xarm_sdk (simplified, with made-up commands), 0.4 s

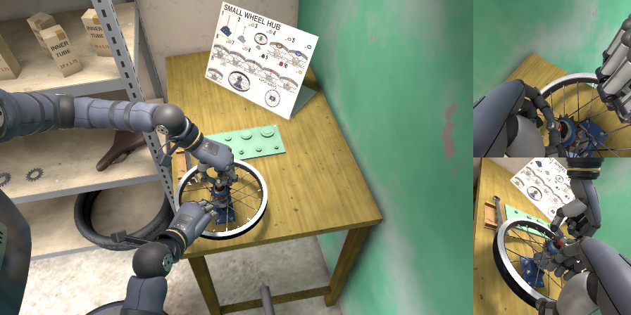R 404 165 115, 18 29 -94, 50 80 34, 40, tips 15 20 124, 21 75 125, 4 74 126, -12 75 122, -27 77 109. L 477 262 127, -1 -7 -100, -93 37 -1, 6, tips 18 -30 107, 18 -59 108, 6 -44 74, -10 -40 66, -21 -39 60. Base. Camera 475 -289 897, 6 63 -77, 98 -17 -6
right.set_servo_cartesian([403.7, 164.7, 115.4, 160.1, -0.1, 147.8])
right.set_gripper_position(353)
right.move_thumb(14.8, 19.6, 124.0)
right.move_index(20.9, 74.6, 125.3)
right.move_middle(3.9, 74.2, 125.5)
right.move_ring(-12.4, 75.0, 121.5)
right.move_little(-27.1, 76.9, 109.1)
left.set_servo_cartesian([477.4, 262.5, 127.1, -179.2, -4.0, -111.8])
left.set_gripper_position(56)
left.move_thumb(18.0, -30.2, 107.1)
left.move_index(18.4, -59.4, 108.3)
left.move_middle(6.2, -43.5, 73.7)
left.move_ring(-9.6, -40.3, 65.8)
left.move_little(-21.0, -38.9, 59.8)
base.move(0.0, 0.0, 0.0)

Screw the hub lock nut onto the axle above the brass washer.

right.set_servo_cartesian([404.0, 164.7, 115.2, 160.1, -0.1, 147.8])
right.set_gripper_position(357)
right.move_thumb(14.9, 18.7, 124.3)
right.move_index(20.9, 74.8, 125.2)
right.move_middle(4.0, 74.0, 125.2)
right.move_ring(-12.3, 74.4, 121.5)
right.move_little(-27.1, 77.1, 109.0)
left.set_servo_cartesian([477.8, 261.4, 125.8, -179.3, -4.3, -139.5])
left.set_gripper_position(0)
left.move_thumb(19.2, -44.0, 100.0)
left.move_index(21.0, -46.8, 100.4)
left.move_middle(6.2, -43.5, 70.7)
left.move_ring(-9.6, -40.4, 62.8)
left.move_little(-21.0, -38.9, 57.3)
